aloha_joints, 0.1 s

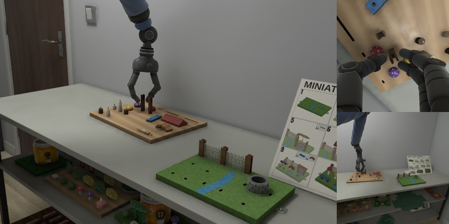R joints -39 134 5 102 -46 30 -2, 664 -609 74, -11 3 -99, -64 76 9, 24, tips 0 -24 177, 15 23 179, -15 22 178. Torso joints 609. Base. Camera -589 -1388 475, 85 44 -30, 47 -88 2
[-0.673, 2.341, 0.079, 1.773, -0.807, 0.516, -0.033, 0.16, 0.000, -0.024, 0.177, 0.015, 0.023, 0.179, -0.015, 0.022, 0.178, 0.609, 0.000, 0.000, 0.000]

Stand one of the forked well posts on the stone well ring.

[-0.675, 2.339, 0.079, 1.773, -0.805, 0.513, -0.034, 0.16, 0.000, -0.024, 0.177, 0.015, 0.023, 0.179, -0.015, 0.022, 0.179, 0.609, 0.000, 0.000, 0.000]
